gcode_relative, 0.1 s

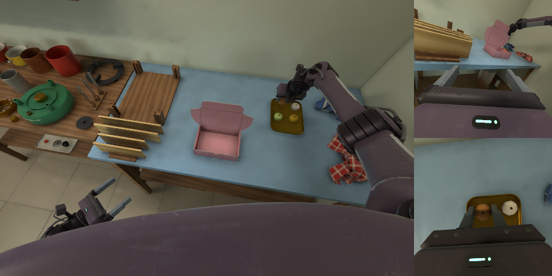R 675 -436 47, 37 -11 -92, -28 -96 0, 39. L 320 289 52, 65 -76 -7, -72 -64 26, 110. Base. Camera 121 -7 720, 49 -5 -87, -11 -99 0

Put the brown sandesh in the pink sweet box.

T1 G91 G1 X0.2 Y0.0 Z7.1 A0.0 B0.0 C0.0 S33.9
